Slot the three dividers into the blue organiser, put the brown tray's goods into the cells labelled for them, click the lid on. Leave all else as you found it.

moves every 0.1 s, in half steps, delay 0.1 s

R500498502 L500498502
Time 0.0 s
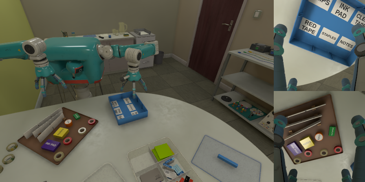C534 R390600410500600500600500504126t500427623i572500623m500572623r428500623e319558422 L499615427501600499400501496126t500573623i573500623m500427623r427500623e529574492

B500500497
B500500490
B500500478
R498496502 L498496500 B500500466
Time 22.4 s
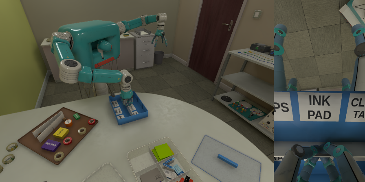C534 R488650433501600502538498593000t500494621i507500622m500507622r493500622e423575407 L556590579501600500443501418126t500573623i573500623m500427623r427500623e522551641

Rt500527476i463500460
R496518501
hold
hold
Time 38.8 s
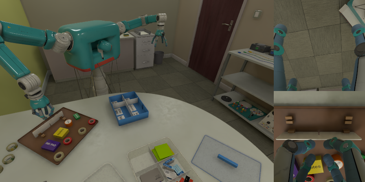C534 R377639395500600500594500534024t500481623i519500623m500519623r481500623e337529420 L556590579501600500443501418126t500573623i573500623m500427623r427500623e522551641

R498544502t500505500m500496500r504500500
R498530502t500505500i495500500
R498522500t500505500i495500500m500496500r504500500
R498518500t500505500i495500500m500496500r504500500
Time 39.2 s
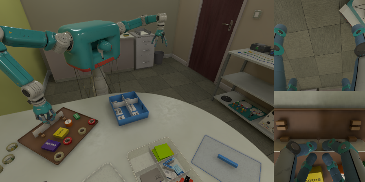C534 R377648395500600500594500534015t500487623i514500623m500515623r485500623e340535414 L556590579501600500443501418126t500573623i573500623m500427623r427500623e522551641

R500510500t500505500i495500500m500496500r504500500
R500502500t500505500i495500500m500495500r505500500
Rt500505500i495500500m500495500r505500500
Rt500501500i495500500m500495500r505500500
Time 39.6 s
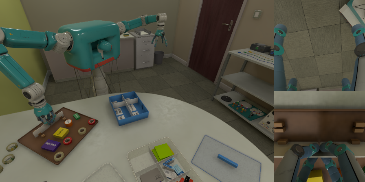C534 R377650395500600500594500534007t500491624i510500623m500512623r489500623e341536414 L556590579501600500443501418126t500573623i573500623m500427623r427500623e522551641

Ri494500500m500500499r500500499
R498496500t500508495i489500494m500490494r510500494
R498490500t500521486i473500479m500474480r527500480
R500474500t500530475i463500460m500462464r538500464
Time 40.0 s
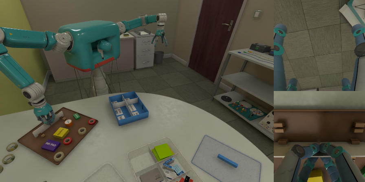C534 R377649395500600500594500534002t500493623i507500624m500509622r491500622e340536414 L556590578501600500443501418126t500573623i573500623m500427623r427500623e522551641

R502458502t500531473i462500457m500462461r538500461
R505444503500502500500m500463462
R515436503500504500500t500529474r537500462
R549436512500512500500
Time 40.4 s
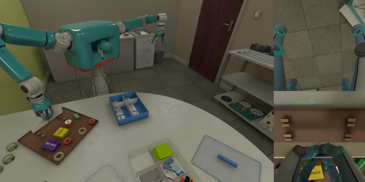C534 R378640395500600500594500533000t500495622i506500623m500508622r492500622e338532418 L556590579501600500443501418126t500573623i573500623m500427623r427500623e522551641

R585446521502518500500
R610466527502522500500
R624484533500524500500
R628494534500524500500
